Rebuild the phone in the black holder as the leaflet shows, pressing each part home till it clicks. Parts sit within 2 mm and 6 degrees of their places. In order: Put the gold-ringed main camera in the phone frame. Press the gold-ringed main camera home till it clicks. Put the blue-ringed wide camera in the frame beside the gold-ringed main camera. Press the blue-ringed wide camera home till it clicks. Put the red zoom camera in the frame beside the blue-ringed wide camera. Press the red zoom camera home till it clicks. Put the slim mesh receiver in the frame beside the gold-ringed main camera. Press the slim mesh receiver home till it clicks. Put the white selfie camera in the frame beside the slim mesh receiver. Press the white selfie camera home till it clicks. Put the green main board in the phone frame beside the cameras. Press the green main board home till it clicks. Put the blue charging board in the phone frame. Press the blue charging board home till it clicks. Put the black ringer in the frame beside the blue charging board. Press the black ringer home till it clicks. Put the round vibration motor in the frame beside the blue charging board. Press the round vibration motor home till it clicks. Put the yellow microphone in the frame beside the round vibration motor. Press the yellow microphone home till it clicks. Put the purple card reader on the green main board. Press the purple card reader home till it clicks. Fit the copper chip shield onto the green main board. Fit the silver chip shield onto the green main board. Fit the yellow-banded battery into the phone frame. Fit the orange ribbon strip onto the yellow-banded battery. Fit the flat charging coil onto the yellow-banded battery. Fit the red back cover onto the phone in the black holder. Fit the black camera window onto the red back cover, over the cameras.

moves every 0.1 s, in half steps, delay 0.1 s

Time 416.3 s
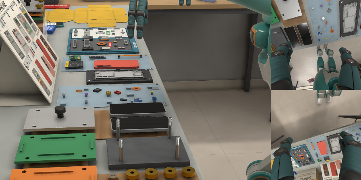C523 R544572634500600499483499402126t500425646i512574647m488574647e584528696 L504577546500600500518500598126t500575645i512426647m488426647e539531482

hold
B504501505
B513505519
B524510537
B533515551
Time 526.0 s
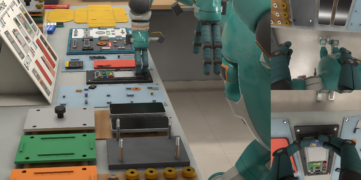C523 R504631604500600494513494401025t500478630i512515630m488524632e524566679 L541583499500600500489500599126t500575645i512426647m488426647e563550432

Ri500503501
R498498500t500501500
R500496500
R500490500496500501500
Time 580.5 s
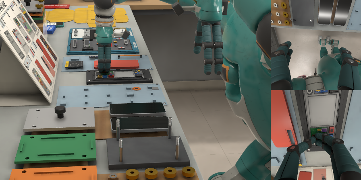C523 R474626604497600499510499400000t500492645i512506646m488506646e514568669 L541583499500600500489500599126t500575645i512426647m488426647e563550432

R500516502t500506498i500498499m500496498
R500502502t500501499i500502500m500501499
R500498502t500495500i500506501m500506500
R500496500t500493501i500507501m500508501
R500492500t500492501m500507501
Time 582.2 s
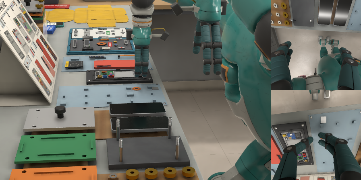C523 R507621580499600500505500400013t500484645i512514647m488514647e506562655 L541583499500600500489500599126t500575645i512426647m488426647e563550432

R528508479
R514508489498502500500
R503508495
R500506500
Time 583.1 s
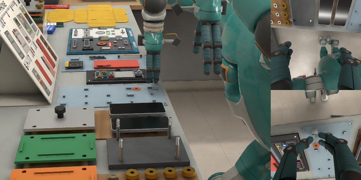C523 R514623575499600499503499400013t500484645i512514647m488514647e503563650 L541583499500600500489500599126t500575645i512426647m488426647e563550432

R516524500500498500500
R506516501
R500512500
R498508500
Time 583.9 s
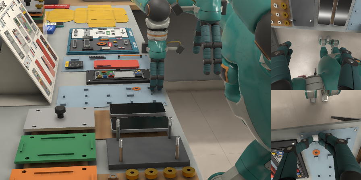C523 R517629575499600499505499400013t500484645i512514647m488514647e502567649 L541583499500600500489500599126t500575645i512426647m488426647e563550432

Rt500505500i500495500m500494500
hold
Rt500505500i500495500
Rt500505500i500495500m500494500
Rt500505500i500495500m500494500
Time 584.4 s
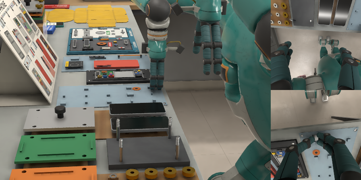C523 R517629575499600499505499400003t500489645i512510647m488509647e502567649 L541583499500600500489500599126t500575645i512426647m488426647e563550432

Rt500502500i500495500
Rt500503498i500498498m500497498
Rt500506497i500496497m500495497
Rt500507496i500496497
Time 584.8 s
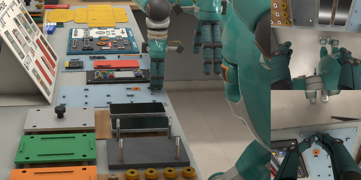C523 R517629575499600499505499400001t500489646i512508647m488507647e502566649 L541583499500600500489500599126t500575645i512426647m488426647e563550432

hold
hold
hold
R500490500
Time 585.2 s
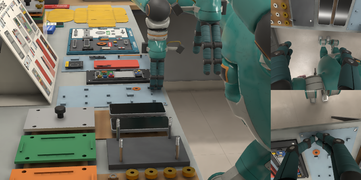C523 R517629575499600499505499400001t500490645i512508647m488507647e502567649 L541583499500600500489500599126t500575645i512426647m488426647e563550432

R497480503500504500500
R482468510500516500500
R467460517500534500500
R451470529500552500500
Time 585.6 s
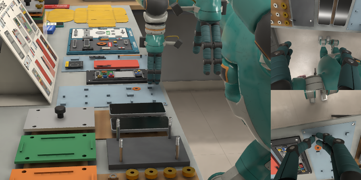C523 R514624577499600499496499400001t500490645i512508647m488507647e504564651 L541583499500600500489500599126t500575645i512426647m488426647e563550432

R438484536502564500500e522484536
R433492539502568500500
R432496537500570500500
R435500539500570500500
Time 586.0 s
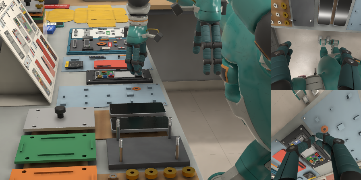C523 R501620584500600500450500414001t500490645i512508647m488507647e508561658 L541583499500600500489500599126t500575645i512426647m488426647e563551432

R435502539500568500500
R433502539500570502500
R435502539500568502500
R438504536500564502500e506498507
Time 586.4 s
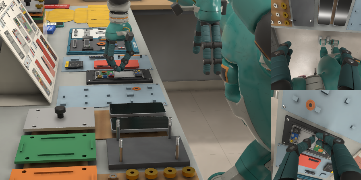C523 R486620593500600500412500452001t500490645i512508647m488507647e511562663 L541583499500600500489500599126t500575645i512426647m488426647e563551432

R445508530500556500500e502496502
R460510521500542500500
R476514513500526502500
R489514506500512502500
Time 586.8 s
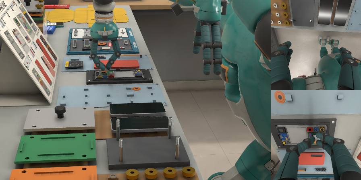C523 R475622599500600499401500488001t500490645i512508647m488507647e512562664 L541583499500600500489500599126t500575645i512426647m488426647e563550432

R498514502
R500512500
R500510500
hold
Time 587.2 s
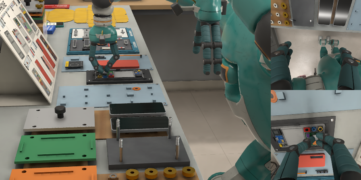C523 R474625599500600500400500491001t500490645i512508647m488507647e512564665 L541583499500600500489500599126t500575645i512426647m488426647e563550432

hold
hold
R500502500
hold
R500504500
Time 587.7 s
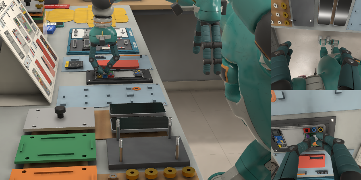C523 R474625599499600499400499491001t500490645i512508646m488507647e512564665 L541583499500600500489500599126t500575645i512426647m488426647e563550432

R502506500
R502512500
R500520500
R502526500
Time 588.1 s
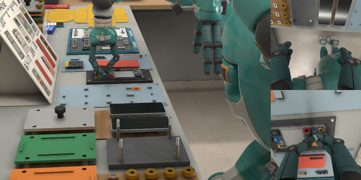C523 R474626599499600500400499491001t500489645i512508646m488507646e512564665 L541583499500600500489500599126t500575645i512426647m488426647e563550432

R502530500
R502532500
hold
hold
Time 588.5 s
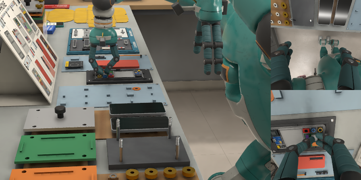C523 R474626599498600500400498491001t500489645i512507646m488507645e511565665 L541583499500600500489500599126t500575645i512426647m488426647e563550432

R502516500t500505498i500499499m500498500
R502504500t500494500i500510501m500510501
R502500500t500481501i500522501m500522502
R502498500t500477501i500525501m500525502
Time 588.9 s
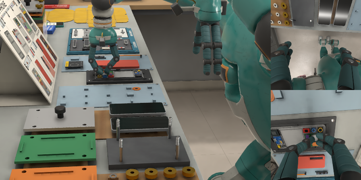C523 R474626599499600500400499491006t500487645i512511646m488510645e511565665 L541583499500600500489500599126t500575645i512426647m488426647e563551432

R500492500t500481500i500523500m500520500
R498490502500498500500t500484500i500517500m500516500
R492480508500486500500t500494500i500506500m500508500
R483474514500472500500t500499500i500499500m500502500
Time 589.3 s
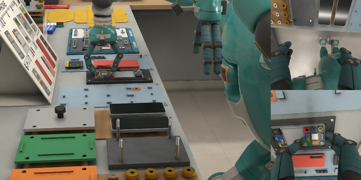C523 R474624600499600500401499489053t500464645i512536646m488534647e512564665 L541583499500600500489500599126t500575645i512426647m488426647e563550432

R469480525500454500500m500499500
R455490537500436500500
R450498542500428500500t500501500e500504502
R451498539500428500500e500500500
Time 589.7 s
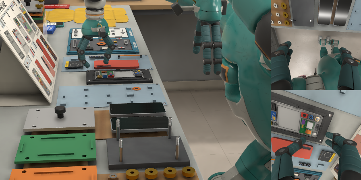C523 R466620606499600499413499451052t500465645i512534647m488534647e512564666 L541583499500600500489500599126t500575645i512426647m488426647e563550432

R451498539500426500500
R451502539500426500500
R451502539500426500500
R451502539500428502500
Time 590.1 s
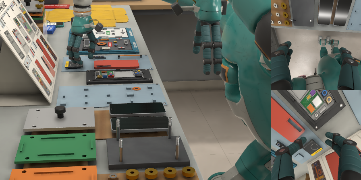C523 R455620615500600499451499413052t500465646i512534647m488534647e512566665 L541583499500600500489500599126t500575645i512426647m488426647e563550432

R455502537500432502500
R462502531502440502500e491502488
R470500523500456500500e494498489
R479500517500470500500
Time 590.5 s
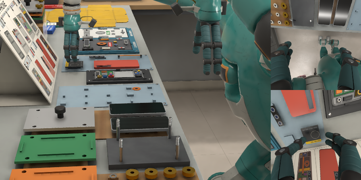C523 R446620622499600499497499400052t500465646i512534647m488534647e510568663 L541583499500600500489500599126t500575645i512426647m488426647e563551432

R488500511500482502500
R495502505500490502500
hold
hold
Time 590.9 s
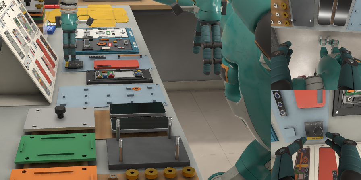C523 R443620624498600499510499400052t500465646i512534647m488534647e509568662 L541583499500600500489500599126t500575645i512426647m488426647e563550432

R500500500500500500500
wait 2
R513512501
R521522502
R515522503
R506518501
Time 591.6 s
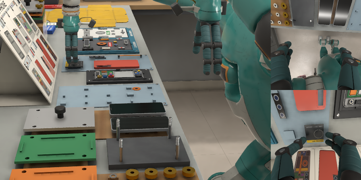C523 R445623624498600499509499400052t500465646i512534647m488534647e510569664 L541583499500600500489500599126t500575645i512426647m488426647e563550432

R502514500
R500508500
R498504500
hold
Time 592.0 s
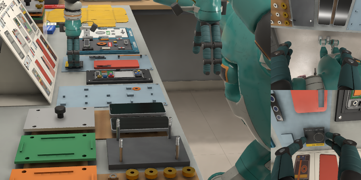C523 R446626624498600499509499400052t500465646i512534647m488534647e511570665 L541583499500600500489500599126t500575645i512426647m488426647e563550432

R500502500
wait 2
Rt500504500i500496500m500496500
Rt500505500i500495500m500495500
Rt500505500i500495500m500495500
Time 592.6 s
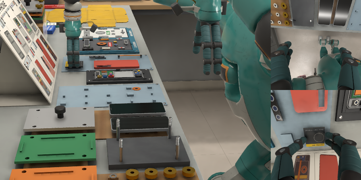C523 R446626624498600499510499400049t500466646i512532647m488533647e511570665 L541583499500600500489500599126t500575645i512426647m488426647e563550432

Rt500505500i500495500m500495500
Rt500505500i500495500m500495500
R500500500t500505500i500495500m500495500
Rt500505500i500495500m500495500
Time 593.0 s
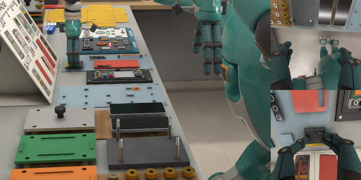C523 R446626624498600499510499400039t500472646i512527647m488527647e511570665 L541583499500600500489500599126t500575645i512426647m488426647e563550432

Rt500503499i500498499m500498499
Rt500507498i500495499m500495499
Rt500511497i500492498m500492498
Rt500511497
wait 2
R500492500
R505480497
R524472487
R544472476
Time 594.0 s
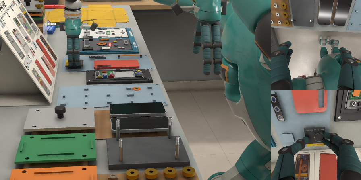C523 R447624624499600499509499400038t500472646i512527647m488527647e511569665 L541583499500600500489500599126t500575645i512426647m488426647e563550432

R566480463
R580490456e521484522
R588496454500498498500e521484520
R588498454e515486513
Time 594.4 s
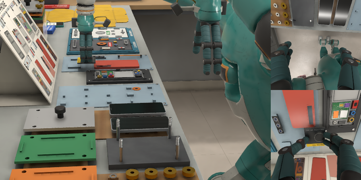C523 R460620617498600499510499400038t500472646i512527647m488527647e515566670 L541583499500600500489500599126t500575645i512426647m488426647e563550432

R588500452
R586502452
R577504459
R564506465
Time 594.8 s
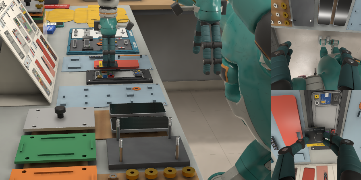C523 R480620607499600499510499401038t500472646i512527647m488527647e518564672 L541583499500600500489500599126t500575645i512426647m488426647e563550432

R543510474
R527512484
R513514493
R502514500
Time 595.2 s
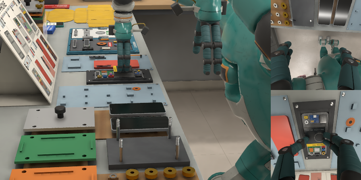C523 R491622601499600499510499401038t500472646i512527647m488527647e517564672 L541583499500600500489500599126t500575645i512426647m488426647e563550432

R500512500
R500510500
hold
R500502500
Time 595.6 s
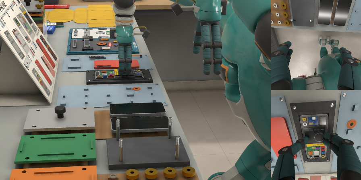C523 R491625601499600499510499401038t500472646i512527647m488527647e517565672 L541583499500600500489500599126t500575645i512426647m488426647e563550432

hold
hold
R500502500
R500506500
R500512500
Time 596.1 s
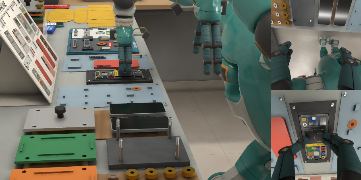C523 R491626601500600499510499401038t500472646i512527647m488527647e517565672 L541583499500600500489500599126t500575645i512426647m488426647e563550432

R500518500
R500522500
R500526502
R498528502
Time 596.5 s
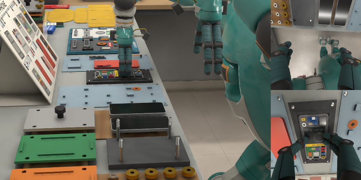C523 R491626600499600498510499401038t500471646i512526646m488527646e517566672 L541583499500600500489500599126t500575645i512426647m488426647e563550432

hold
hold
R499514504t500511498i500494499m500494499
R499502504t500505499i500499500m500499500
R500498502t500498500i500504500m500504500
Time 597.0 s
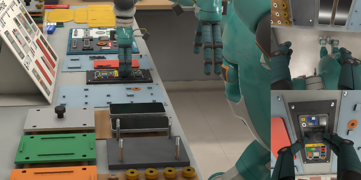C523 R491626601499600498510499401038t500471646i512527646m488527646e517566672 L541583499500600500489500599126t500575645i512426647m488426647e563550432

R500498500t500495500i500505500m500505500
R500492500t500494500i500505500m500505500
R500486500t500496500
R500480500
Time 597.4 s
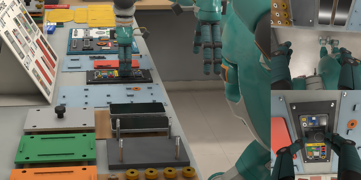C523 R491625601500600499510499401047t500467645i512531646m488531647e517566672 L541583499500600500489500599126t500575645i512426647m488426647e563550432

R500478500e501486496
R500484500e502488498
Re502494502
hold
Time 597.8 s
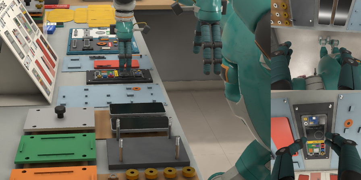C523 R491621601499600499510499401049t500466645i512532646m488532647e517563672 L541583499500600500489500599126t500575645i512426647m488426647e563550432

hold
R500498510t500504500i500496500m500496500
R499498525t500512500i500488500m500488500
R501498543t500512500
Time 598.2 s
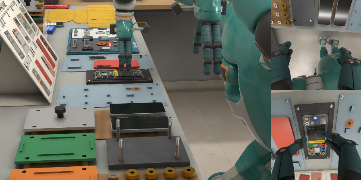C523 R491621602499600499510499401045t500468645i512531646m488531647e518563672 L541583499500600500489500599126t500575645i512426647m488426647e563550432

R501498561t500512500i500488500m500488500
R502498573t500504499i500498499m500497499
R503500579t500516494i500488496m500488496
R502500584t500504500i500496500m500495500
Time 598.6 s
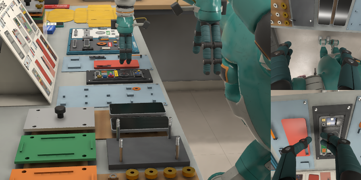C523 R491621616499600499510499401022t500480645i512520646m488519646e527563681 L541583499500600500489500599126t500575645i512426647m488426647e563550432

R502500585i500498501m500497501
R502500584t500497503i500500502m500500502
R502500582502502500500t500511496i500492497m500492497
R503500577t500500501i500498500m500499500
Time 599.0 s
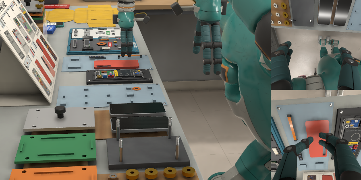C523 R491621635499600498510498401013t500485645i512515646m488515646e542561690 L541583499500600500489500599126t500575645i512426647m488426647e563550432

R501500571t500498501i500500501
R502502555
R502502536m500502501
R500500520
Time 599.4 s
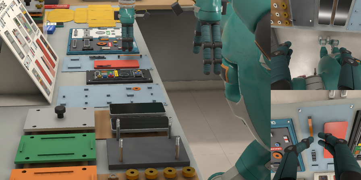C523 R492621649499600499509499400011t500485645i512514647m488513646e552560693 L541583499500600500489500599126t500575645i512426647m488426647e563550432

R500500510
R499500504
R498502502
hold
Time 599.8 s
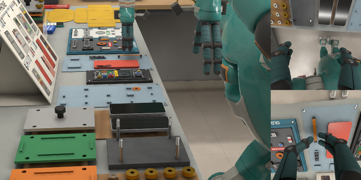C523 R492621651499600499509499400012t500485646i512514647m488514646e554559694 L541583499500600500489500599126t500575645i512426647m488426647e563550432

R500500500
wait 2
R513512501
R523524501
R516524500
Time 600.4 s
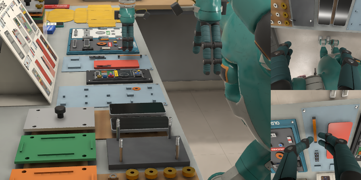C523 R493622651499600499509499400012t500485646i512514647m488514646e555559694 L541583499500600500489500599126t500575645i512426647m488426647e563550432

R506518501
R500512500
R498508500
hold
